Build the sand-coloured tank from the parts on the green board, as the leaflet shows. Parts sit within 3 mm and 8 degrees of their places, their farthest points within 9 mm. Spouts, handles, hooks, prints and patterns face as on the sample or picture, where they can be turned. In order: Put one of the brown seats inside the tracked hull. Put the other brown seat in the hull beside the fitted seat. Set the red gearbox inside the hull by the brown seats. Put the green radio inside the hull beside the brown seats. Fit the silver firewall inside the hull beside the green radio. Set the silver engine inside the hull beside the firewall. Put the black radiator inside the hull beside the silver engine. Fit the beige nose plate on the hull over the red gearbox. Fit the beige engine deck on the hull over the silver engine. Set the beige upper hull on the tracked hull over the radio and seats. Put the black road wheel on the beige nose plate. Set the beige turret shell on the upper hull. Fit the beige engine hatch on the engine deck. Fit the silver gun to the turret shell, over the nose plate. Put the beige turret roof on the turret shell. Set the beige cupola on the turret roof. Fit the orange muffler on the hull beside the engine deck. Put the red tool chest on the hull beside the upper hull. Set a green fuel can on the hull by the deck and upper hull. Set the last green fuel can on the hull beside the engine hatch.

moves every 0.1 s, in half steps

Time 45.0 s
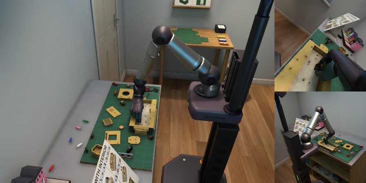C535 R504735509500600499485499401009t516529625i515562626m506545563r490543556l478542550e531603517

hold
Rt501508498i501492498
Rt500500501i500499500
Rt500498500i500502500
Rt500496500i500504500
Rt500495499i500507499m500500502r500499502l500499501
Rm500499506r501496504l501498505
Rt499500500i499503500m500499504r500499505l500499504
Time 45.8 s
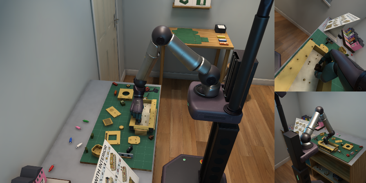C535 R504735509500600499485499401017t516524624i516568625m506545565r490542557l478541552e531603517

Rm500499508r500499503l501498504
R503490501m500499504r500501505l501499504
R501474502m500499504l501499504
R503456501500502500500m500500502l500501503
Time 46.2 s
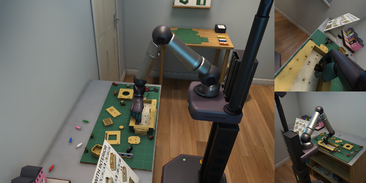C535 R504734509500600499485499401015t515526625i515569626m506543571r490541562l479539557e532602517

R504444498500504500500m500500502r500500502l500500502
R508442489500512500500t500499500i500500499
R514448478500526500500m500501502
R524460458500536500500r500499501
